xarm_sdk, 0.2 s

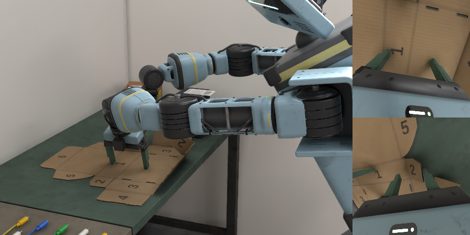R 692 -137 47, 18 16 -97, 5 -99 -15, 56. L 659 5 17, 0 -30 -95, -100 1 0, 105. Base. Camera -56 1475 680, 34 -89 -30, -94 -35 -1
right.set_servo_cartesian([691.6, -137.3, 46.7, -171.2, -10.8, 1.1])
right.set_gripper_position(431)
left.set_servo_cartesian([658.6, 5.0, 17.1, -180.0, -17.4, -90.8])
left.set_gripper_position(811)
base.move(0.0, 0.0, 0.0)

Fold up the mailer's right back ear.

right.set_servo_cartesian([693.5, -114.5, 56.3, -168.3, -10.4, 1.6])
right.set_gripper_position(384)
left.set_servo_cartesian([656.4, 3.4, 6.3, -180.3, -17.5, -91.5])
base.move(0.0, 0.2, 0.0)
